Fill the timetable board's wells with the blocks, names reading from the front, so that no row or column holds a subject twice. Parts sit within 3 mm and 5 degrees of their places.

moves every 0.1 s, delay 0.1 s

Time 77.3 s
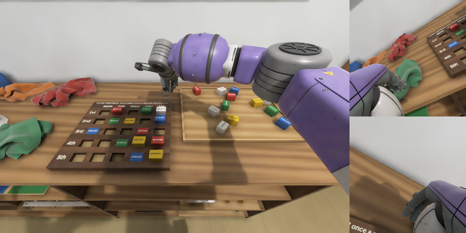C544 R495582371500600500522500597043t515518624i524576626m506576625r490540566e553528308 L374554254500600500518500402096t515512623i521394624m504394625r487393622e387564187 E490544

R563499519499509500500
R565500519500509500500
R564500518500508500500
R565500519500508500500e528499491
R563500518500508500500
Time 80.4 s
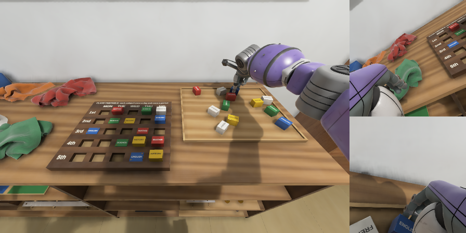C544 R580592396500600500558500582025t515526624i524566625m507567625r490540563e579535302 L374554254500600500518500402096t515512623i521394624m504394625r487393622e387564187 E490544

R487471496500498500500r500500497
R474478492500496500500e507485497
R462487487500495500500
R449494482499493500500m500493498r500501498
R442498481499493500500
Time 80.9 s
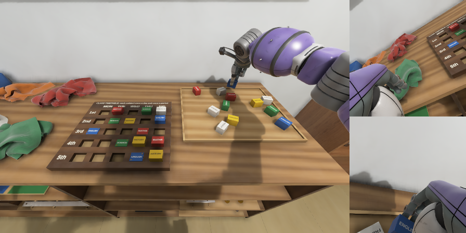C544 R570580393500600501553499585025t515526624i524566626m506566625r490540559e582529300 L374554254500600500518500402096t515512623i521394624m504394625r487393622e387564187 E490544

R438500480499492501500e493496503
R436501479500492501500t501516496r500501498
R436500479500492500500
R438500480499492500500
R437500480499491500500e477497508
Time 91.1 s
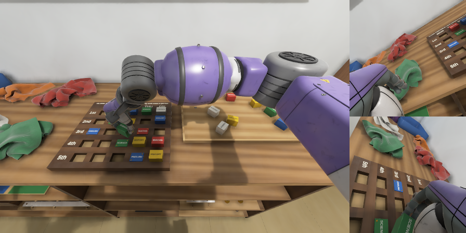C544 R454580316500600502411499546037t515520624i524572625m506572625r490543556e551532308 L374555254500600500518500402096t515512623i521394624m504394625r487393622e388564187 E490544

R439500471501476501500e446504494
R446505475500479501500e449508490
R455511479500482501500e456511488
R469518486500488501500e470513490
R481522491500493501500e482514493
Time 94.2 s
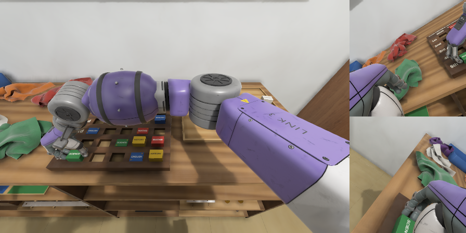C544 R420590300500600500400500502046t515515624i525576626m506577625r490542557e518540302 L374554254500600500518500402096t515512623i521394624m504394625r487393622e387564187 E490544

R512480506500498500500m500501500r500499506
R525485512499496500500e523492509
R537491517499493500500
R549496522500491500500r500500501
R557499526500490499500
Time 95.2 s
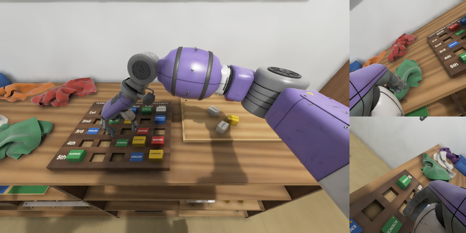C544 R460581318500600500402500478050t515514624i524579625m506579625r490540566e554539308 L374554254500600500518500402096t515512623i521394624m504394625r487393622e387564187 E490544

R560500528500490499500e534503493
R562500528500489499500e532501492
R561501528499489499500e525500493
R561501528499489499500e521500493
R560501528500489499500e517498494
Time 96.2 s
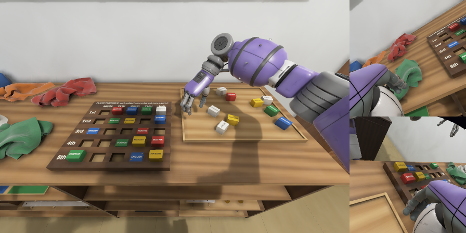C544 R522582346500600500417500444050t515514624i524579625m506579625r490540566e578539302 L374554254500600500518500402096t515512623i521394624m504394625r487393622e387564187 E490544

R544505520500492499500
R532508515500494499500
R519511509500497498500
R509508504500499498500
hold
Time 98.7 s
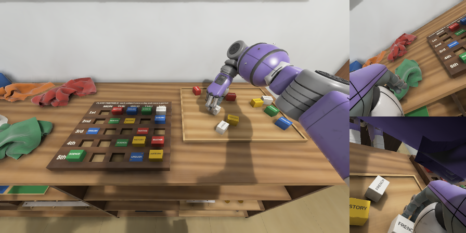C544 R543589356500600500425500434025t514526624i524565626m506567625r490540563e571539304 L374554254500600500518500402096t515512623i521394624m504394625r487393622e387564187 E490544

R478478494500517500500r500500497e523494492
R466486490500525500500e528499488
R455494486500534500500t502516496m500494498r500501497e530505486
R448498483500539501500e528506485
R445500481500541502500e522502488
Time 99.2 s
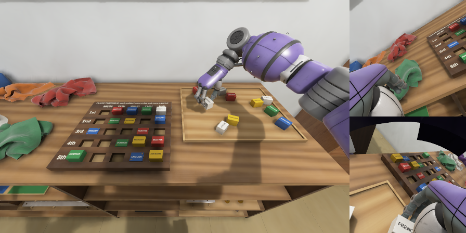C544 R529579352502600501407502464025t514525624i524565626m506566625r490540559e583538300 L374554254500600500518500402096t515512623i521394624m504394625r487393622e387564187 E490544

R443500481500542501500r500501499
R445501483500541501500
R447500484500539502500
R447501483500538502500r500501499e480498511
R449500484501537501500e469504515
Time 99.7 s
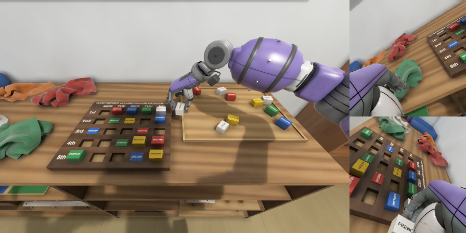C544 R502579343502600499406502535025t514525624i524565626m506566625r490542557e587536298 L374554254500600500518500402096t515512623i521394624m504394625r487393622e387564187 E490544

R446500483501540501500
R445500484501541501500
R443500483501542500500
R444500483501542500500
R446503483500539500500e418493505
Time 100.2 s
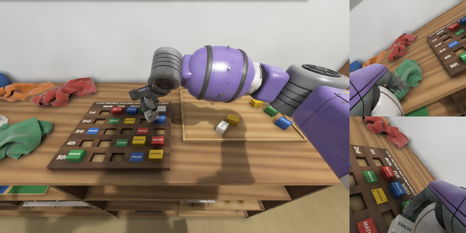C544 R474579334500600498451501587025t514525624i524565626m506566625r490543556e562537307 L374554254500600500518500402096t515512623i521394624m504394625r487393622e387564187 E490544

R453509486500534500500e425494497
R466515490501526499500e443502492
R478521492501517500500e462510492
R489518496501509500500
R496510498
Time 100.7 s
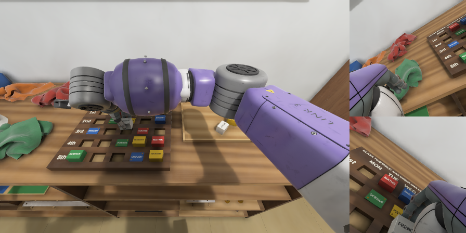C544 R454585328500600499502501600025t514525624i524565626m506566625r490542556e529537306 L374554254500600500518500402096t515512623i521394624m504394625r487393622e388564187 E490544

hold
hold
hold
R500501500500500501500
R501504499501501503500
R501505499501501504500
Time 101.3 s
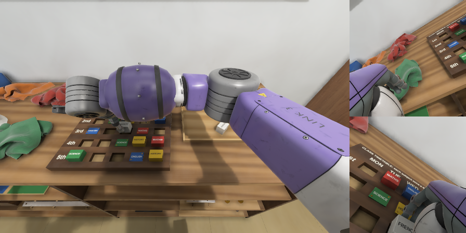C544 R452587327499600499505501600025t514525624i524565626m506566625r490543556e528539305 L374554254500600500518500402096t515512623i521394624m504394625r487393622e387564187 E490544

R501506499
R500506500
R500506500
R500506500
R500506500
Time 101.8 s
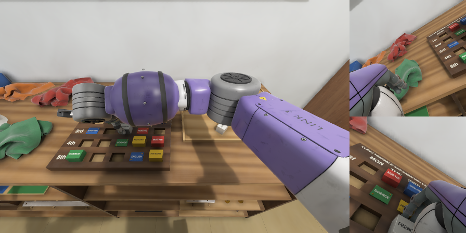C544 R453590327496600500506500600025t514525624i524565626m506566625r490542556e529541305 L374554254500600500518500402096t515512623i521394624m504394625r487393622e387564187 E490544

R500505500
hold
Rt503515496i498491497r500501500
hold
hold
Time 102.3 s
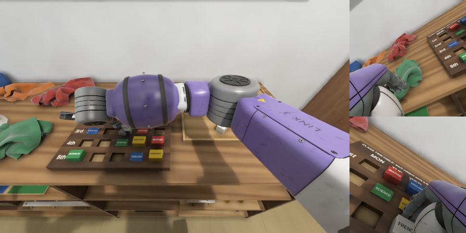C544 R453592327496600500506500600025t515525624i524565626m506566625r490543556e529542305 L374554254500600500518500402096t515512623i521394624m504394625r487393622e387564187 E490544

R500501500t501509499i499495499m500497499
Rt500501500i500499500m500499500r500499500
Rt500499500i500501500m500501500
Rt500499500i500501500m500502500
R500499500t500498500i500502500m500502500
R500495500t500498500i500503500m500503500
R500489500t500492500i500510500m500508500r500499503
R501483500t500489500i500514500m500512500r500499505
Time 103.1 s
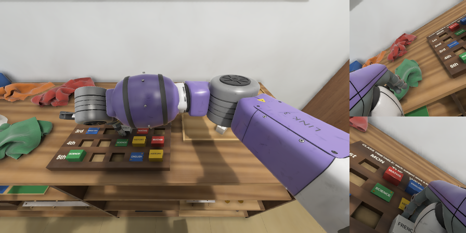C544 R453591327496600500506500600031t514522624i524568626m506569625r490542556e529542305 L374554254500600500518500402096t515512623i521394624m504394625r487393622e387564187 E490544

R506480501t501492500r500499506
R514480503500499500500r500499506
R528485506500498500500r500499505e528491506
R543491509500497499500e546491507
R557497511500495499500r500500502e560496504
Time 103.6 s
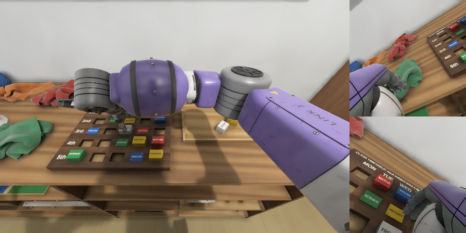C544 R458582328495600501505500600053t515513624i524581626m506581625r490540564e535538307 L374554254500600500518500402096t515512623i521394624m504394625r487393622e388564187 E490544

R566499512500495499500e570499499
R571499513499495499500e575499492
R569500513499494499500e573498485
R568500513499494499500e571497478
R568500513500495499500e568498471
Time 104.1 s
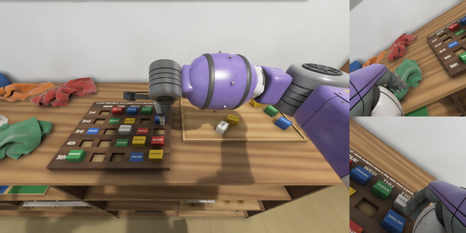C544 R491581334497600500495499600054t515513624i524581626m506581625r490540566e570536305 L374554254500600500518500402096t515512623i521394624m504394625r487393622e387564187 E490544

R569500513500495499500e564497465
R570501513499495499500e560496460
R569501513499494500500e552496457
R571500514500494500500e546493455
R569500513500495499500
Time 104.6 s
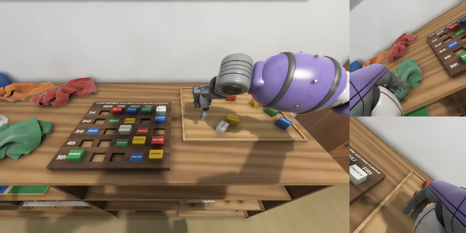C544 R527582341497600499485500599054t515513624i524581626m506581625r490540566e602535286 L374554254500600500518500402096t515512623i521394624m504394625r487393622e387564187 E490544

R570499513500495499500
R569500513500495499500
R569500513500495499500
R570500514500494499500
R570500513500494499500
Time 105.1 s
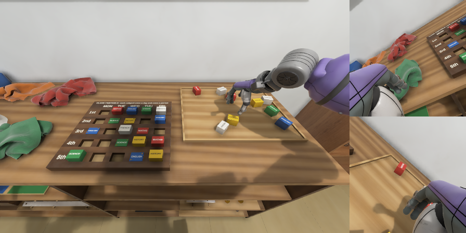C544 R563581348499600499476500597054t515513624i524581626m506581625r490540566e617532266 L374554254500600500518500402096t515512623i521394624m504394625r487393622e387564187 E490544

R571500514501494499500
R568501513501494499500
R561503511500495499500
R552504510500496499500
R536508507500497499500
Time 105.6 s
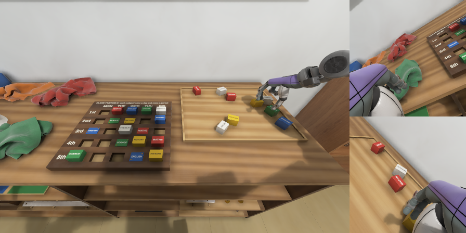C544 R598582354499600500466500594054t515513624i524581626m506581625r490540566e620532260 L374554254500600500518500402096t515512623i521394624m504394625r487393622e387564187 E490544

R522510504
R509508501
R503503500
hold
hold
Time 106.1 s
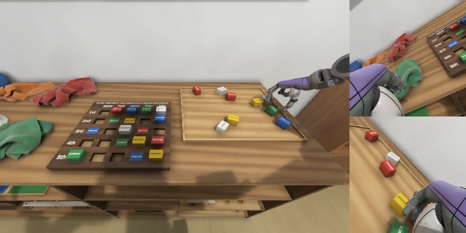C544 R609585356500600500464500593054t515513624i524581626m506581625r490540566e619533261 L374554254500600500518500402096t515512623i521394624m504394625r487393622e387564187 E490544

R500510500t500505500i500495500m500495500
R500519500e500499501
R500521500500499500500t500505500i500495500
R500514501t500504500i500494500m500496501
R499509500t500504500i500494500m500496501
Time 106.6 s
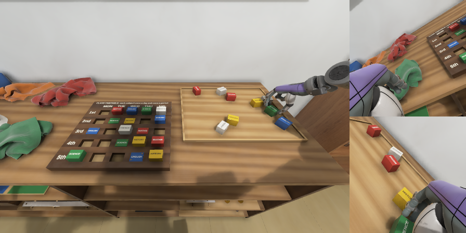C544 R609592356500600500463500593044t515517624i524576626m506576625r490540566e619533262 L374554254500600500518500402096t515512623i521394624m504394625r487393622e387564187 E490544

Rt500504500i500494500m500495500
R500500500t500499500i500499500m500494500
Rt500504499i500497499m500498499
Rt500510498i499495498m500497498r500500498
Rt501517497i499493498m500495498r500500497
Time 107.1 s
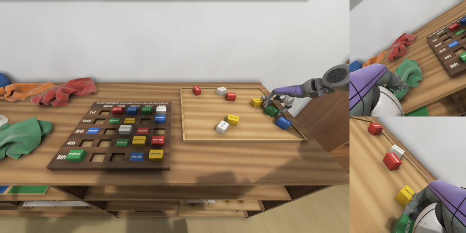C544 R609593356500600500463500593039t515518624i524572626m506572626r490540566e619534262 L374554254500600500518500402096t515512623i521394624m504394625r487393622e387564187 E490544

R500498500i499493499m500494498
R500489500i499492499m500493498r500500497
R499478500500501500500r500500497
R494471499500503500500
R486471497500506500500r500500497
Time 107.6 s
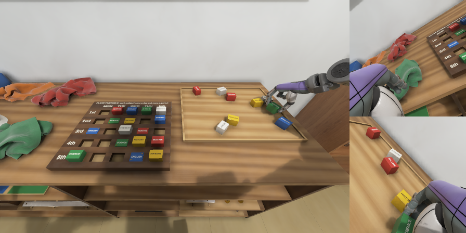C544 R609587356500600500464500593037t515520624i524572626m507572625r490541561e619533262 L374554254500600500518500402096t515512623i521394624m504394625r487393622e387564187 E490544

R472477493500512500500
R458487490500519500500
R446495487499524500500r500501498
R437498485499528501500
R433499485500530501500
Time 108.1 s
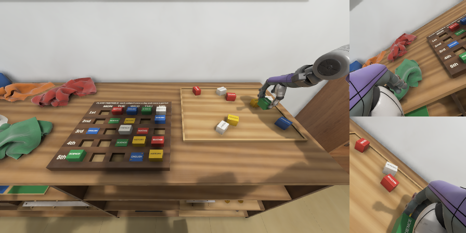C544 R589579352500600499493501600037t515520624i524572626m507572625r490541558e621531258 L374554254500600500518500402096t515512623i521394624m504394625r487393622e387564187 E490544

R434499485501531500500r500501498
R434500485500531500500e475502546
R432500484500531500500e463500556
R431500484499531500500
R432501484499531500500
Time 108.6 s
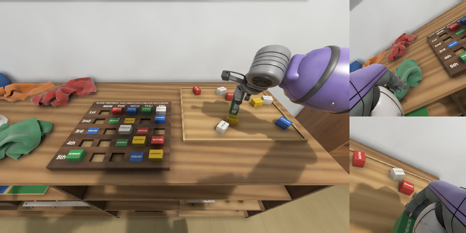C544 R555579343500600501546500589037t515520624i524572626m507572625r490542556e610532277 L374554254500600500518500402096t515512623i521394624m504394625r487393622e387564187 E490544

R430502484499531501500e431496556
R431501484499531500500e424481548
R431499484499531500500e418471539
R430499483499532500500e414469528
R431500483499531500500e415470516
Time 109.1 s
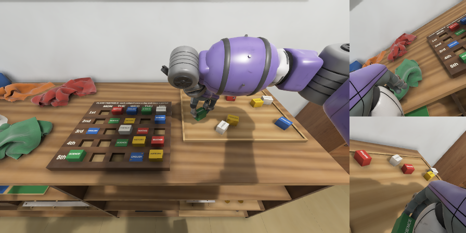C544 R520579335499600500585501552037t515520624i524572626m507572625r490542556e575527303 L374554254500600500518500402096t515512623i521394624m504394625r487393622e387564187 E490544

R433500484499531500500e415474506
R439505485500528500500e423480497 Le500501500
R449510488500523500500e436487491 Le500501499
R464517491500516501500e452496491
R478520495500510501500e471502493
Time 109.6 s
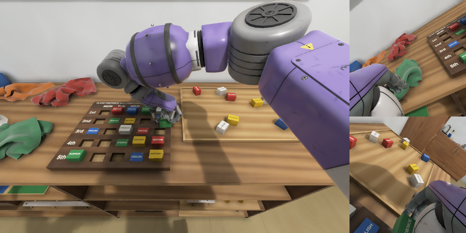C544 R489582328500600500600500505037t515519624i524572626m507572625r490542556e534516306 L374554254500600500518500402096t515512623i521394624m504394625r487393622e387564187 E490544

R490515498e485504497
R497506500500501501500e496501499
R500501500
hold
hold
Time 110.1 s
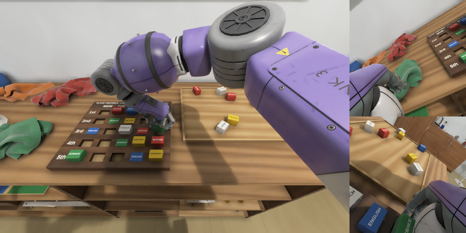C544 R485587327499600500600501499037t515520624i524572626m507572625r490542556e525516304 L374554254500600500518500402096t515512623i521394624m504394625r487393622e387564186 E490544

R499502500501500500500
R499504500502501500500
R499506499503501500500
R500506499
R500506500t503515497r500501500
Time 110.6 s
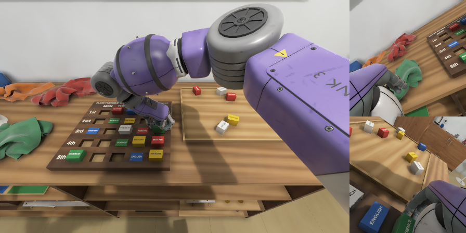C544 R484589327499600503600501498037t515520624i524572626m507572625r490542556e525517304 L374554254500600500518500402096t515512623i521394624m504394625r487393622e387564186 E490544

R500506500e498501500
R500506500e497499500
R500506500e498499499
R500505501e498500500
hold
